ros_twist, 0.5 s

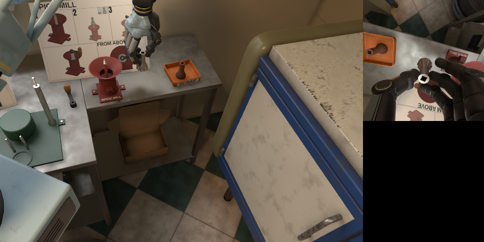R 818 88 174, 0 0 -100, -80 60 0, 17, tips 0 -20 177, 30 32 178, 0 20 175, -30 4 174. Base. Camera 63 -284 879, 59 14 -80, 36 -92 11

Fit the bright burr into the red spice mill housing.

twist: {linear: {x: -0.121, y: 0.148, z: 0.125}, angular: {x: 0.01, y: -0.01, z: 0.25}}
gripper: {position: 0.002}
thumb: {thumb_x: 0.000, thumb_y: 0.000, thumb_z: 0.000}
index: {index_x: 0.000, index_y: 0.000, index_z: 0.000}
middle: {middle_x: 0.000, middle_y: 0.000, middle_z: 0.000}
ring: {ring_x: 0.000, ring_y: 0.000, ring_z: 0.000}
cmd_vel: {linear: {x: 0.000, y: 0.000}, angular: {z: 0.000}}
